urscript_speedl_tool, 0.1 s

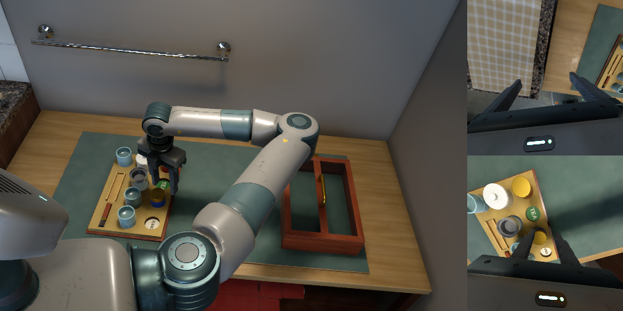R -132 916 723, 1 100 1, 87 -1 -50, 55. L -678 735 720, 0 100 0, 96 0 27, 128. Base. Camera 1015, 6 73 68, 100 -8 0

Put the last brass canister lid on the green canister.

speedl(in_tool([0.211, 0.149, -0.044, 0.00, 0.11, 0.04]), a=5) # right
rq_move(146) # right
speedl(in_tool([-0.001, 0.003, -0.002, 0.00, 0.00, 0.00]), a=5) # left
rq_move(0) # left
set_base([0.000, 0.000, 0.00])
